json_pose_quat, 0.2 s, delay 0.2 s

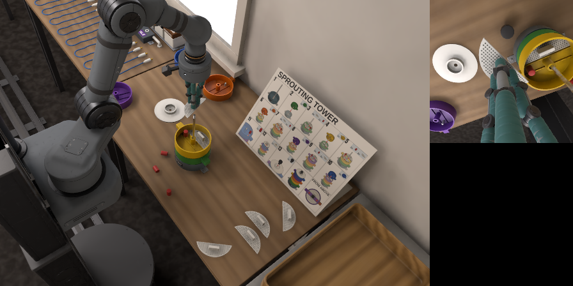R 503 66 166, 1 0 -100, 32 -95 0, 14. Base. Camera -21 -618 1092, 41 44 -80, 79 -61 8
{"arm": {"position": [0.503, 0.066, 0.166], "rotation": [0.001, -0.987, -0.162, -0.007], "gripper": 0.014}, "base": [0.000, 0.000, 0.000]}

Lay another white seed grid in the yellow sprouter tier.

{"arm": {"position": [0.444, 0.066, 0.196], "rotation": [0.002, -0.886, -0.463, 0.000], "gripper": 0.009}}
